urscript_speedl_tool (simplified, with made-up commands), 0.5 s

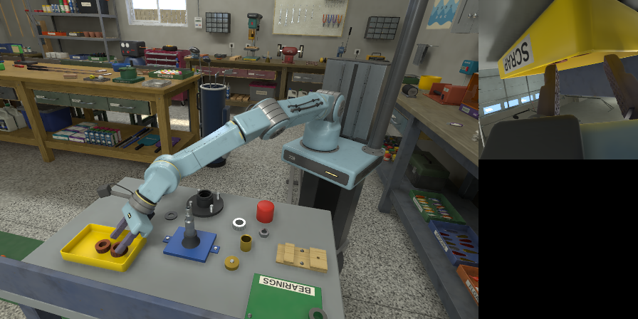R -291 467 472, -59 69 -42, 57 0 -82, 45. Camera 505, 1 46 89, 100 -3 0

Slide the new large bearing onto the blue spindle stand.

speedl(in_tool([-0.066, 0.034, -0.163, -0.35, 0.28, -1.17]), a=5)
rq_move(68)
